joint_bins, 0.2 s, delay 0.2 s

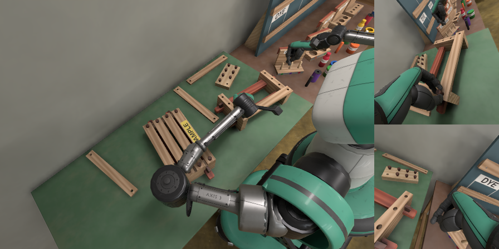R joints 82 116 -81 124 91 -40 25, 405 -438 111, 6 23 -97, 98 -19 1, 0, tips 9 54 117, 21 33 114, 6 45 65, -10 42 57, -21 41 52. L joints 93 38 -85 130 64 -62 38, 368 -53 118, 0 -3 -100, -52 85 -2, 8, tips 15 -35 124, 24 -58 126, 5 -57 125, -10 -43 56, -22 -42 51. Torso joints 203. Base. Camera 157 421 828, 41 -32 -85, -69 -72 -6

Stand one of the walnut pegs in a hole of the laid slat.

128 128 128 128 128 128 128 0 128 125 129 128 131 129 128 128 128 128 128 129 128 127 129 128 128 128 128 128 128 128 31 128 128 128 128 127 128 128 127 128 128 128 128 128 128 128 128 128 128 128
